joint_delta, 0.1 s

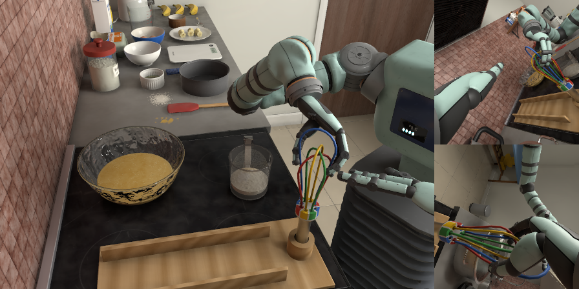R joints 72 44 -22 115 110 -89 -25, 483 -33 243, 66 29 -69, -37 93 4, 47, tips 13 10 104, 17 70 106, 3 68 105. L joints 74 59 -24 89 136 -81 -4, 544 140 282, 14 -45 -88, -27 84 -47, 25, tips 47 -87 63, 22 -118 84, 3 -130 85. Torso joints 227. Base. Camera 927 267 657, -49 -64 -59, -79 61 0

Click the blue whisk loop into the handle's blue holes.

R496498495499505499494485t500504500i501496500m500500500 L500500500500500500500501t501500500i501498498m500499499 B500500500
